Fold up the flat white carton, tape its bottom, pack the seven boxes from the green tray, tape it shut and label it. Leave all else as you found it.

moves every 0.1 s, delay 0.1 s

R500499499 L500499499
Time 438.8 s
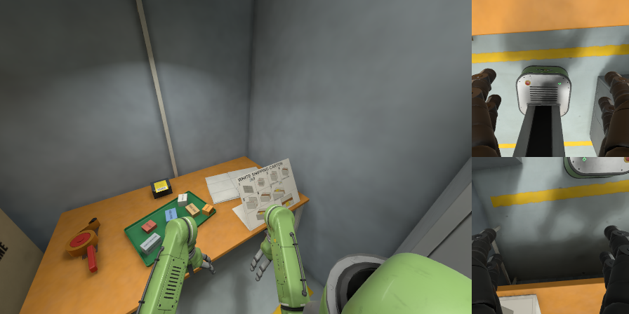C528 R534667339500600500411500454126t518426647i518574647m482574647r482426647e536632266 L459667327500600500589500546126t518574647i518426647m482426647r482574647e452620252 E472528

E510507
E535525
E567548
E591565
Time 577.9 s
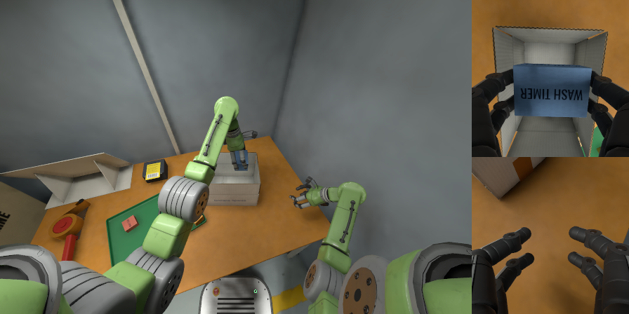C548 R574676342459582541571500570045t519470646i518531647m482531647r482470647e555627253 L505637367521598499500499400079t519549647i518454647m482454647r482548646e466591296 E500548

L498555499
L496553499
L497553499
L497553499
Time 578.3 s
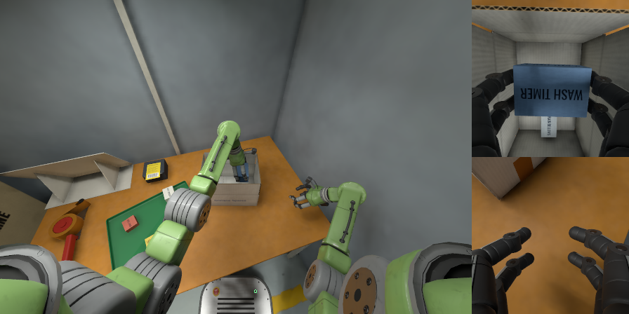C548 R574676342459582541571500570045t519470646i518531647m482531647r482470647e555627253 L507660367522597499499499400079t519549647i518454647m482454647r482548646e467604295 E500548

L497553499
L497552499
L497551499
L497540499
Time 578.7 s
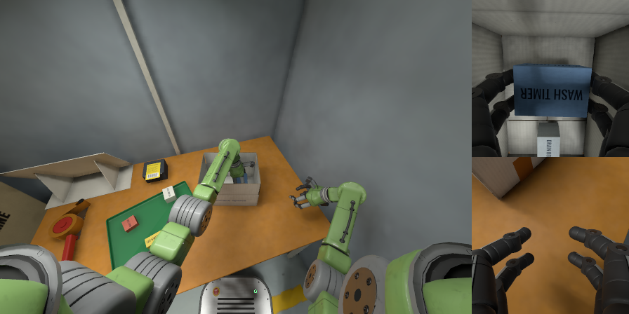C548 R574676342459582541571500570045t519470646i518531647m482531647r482470647e555627253 L507682367522597499499499400079t519549647i518454647m482454647r482548646e467613295 E500548

L497529499
L497516499
L497509498
L498502499
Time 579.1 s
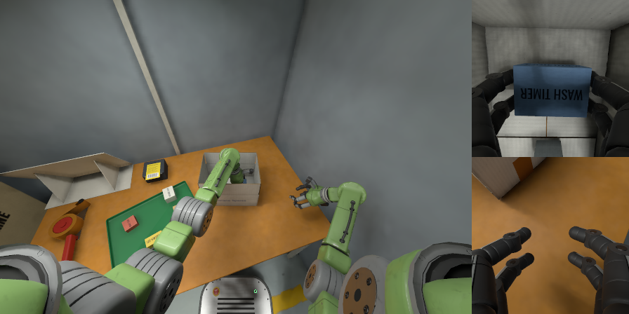C548 R574676342459582541571500570045t519470646i518531647m482531647r482470647e555627253 L506693367522597499499500400079t519549647i518454647m482454647r482548646e467617295 E500548

hold
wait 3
L498499499
hold
hold
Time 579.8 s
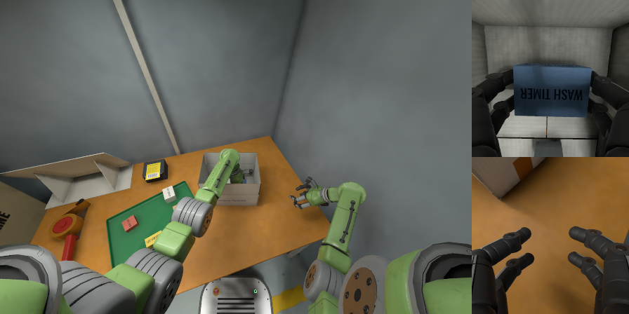C548 R574676342459582541571500570045t519470646i518531647m482531647r482470647e555627253 L506693367522597500499500400079t519549647i518454647m482454647r482548646e467618295 E500548

hold
Lt500494500i500508500m500508500r500491500
Lt499500500i500500501m500500501r500500501
Lt500501500i500499500m500499500r500501500
Lt500502500i500499500m500499500r500502500
Lt500502500i500499500m500499500r500502500
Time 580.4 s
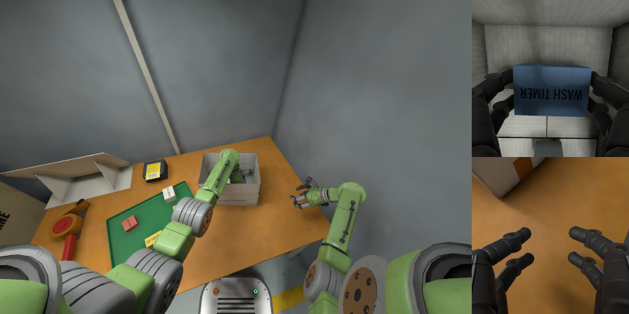C548 R574676342459582541571500570045t519470646i518531647m482531647r482470647e555627253 L506693367522597500499500400083t518551647i518452647m482452647r482550647e467618295 E500548

Lt500503500i500498500m500498500r500502500
Lt500506500i500492500m500493500r500506500
Lt500504500i500493500r500504500
Lt500502500
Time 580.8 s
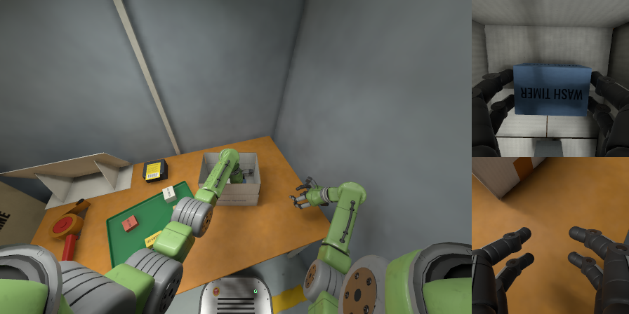C548 R574676342459582541571500570045t519470646i518531647m482531647r482470647e555627253 L506693367523597500499500400092t518555647i518448647m482448647r482554647e467618295 E500548

hold
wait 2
L499495499
L499489499
L499476499
